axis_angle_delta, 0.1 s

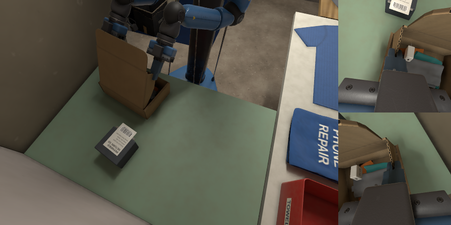R 508 -231 194, 68 -14 -72, -24 -97 -4, 2. L 543 11 194, 69 -7 -72, -5 -100 4, 2. Base. Camera 897 267 702, -41 -23 -88, -44 90 -2

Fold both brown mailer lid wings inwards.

right position: -1.0 0.2 -0.9; rotation: -0.12 -0.99 0.00 5.1; gripper: 0.4
left position: -1.0 0.3 -0.9; rotation: -0.17 -0.99 0.00 4.7; gripper: 0.4
base: 0.0 0.0 0.0
